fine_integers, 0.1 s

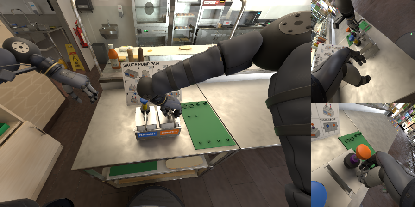R 466 -42 164, -2 -2 -100, 49 -87 1, 17, tips 14 32 124, 22 63 126, 3 66 126, -12 57 122, -28 59 109. L 441 322 257, -1 1 -100, -10 100 1, 40, tips 15 -19 125, 23 -74 126, 6 -75 125, -10 -41 66, -21 -40 59. Base. Camera 131 5 562, 71 4 -71, 6 -100 0
46603,-4209,16358,30255,7860,-333,1710,1421,3236,12377,2211,6304,12574,326,6588,12598,-1218,5693,12193,-2779,5923,10943,44081,32219,25678,1523,-31319,-109,4000,1472,-1948,12472,2344,-7437,12560,608,-7459,12547,-984,-4053,6600,-2109,-3956,5946,0,0,0

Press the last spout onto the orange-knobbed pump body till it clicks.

46618,-4171,16418,30269,7854,-341,2121,1421,2996,12326,2256,6654,12524,327,6942,12539,-1218,6154,12193,-2779,6385,10943,44064,32219,25696,1522,-31320,-110,4013,1460,-1962,12471,2392,-7478,12567,548,-7452,12526,-991,-4025,6525,-2082,-3958,5948,0,1,-1
